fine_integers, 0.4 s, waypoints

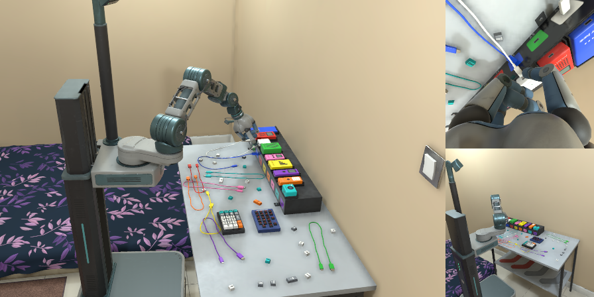R 606 311 104, 50 5 -86, 86 9 51, 0, tips 0 21 128, 20 0 158, 0 -19 96, -20 0 158. Base. Camera 322 -1707 1115, 6 89 -46, 100 -6 2
60566,31064,10444,18271,20277,5452,0,0,2112,12840,1968,0,15764,0,-1877,9578,-1952,0,15761,0,0,0

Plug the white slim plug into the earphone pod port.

60142,31126,10009,17972,18978,6639,0,0,2741,12159,1985,0,15784,0,-2333,9797,-2048,0,15747,1,0,2
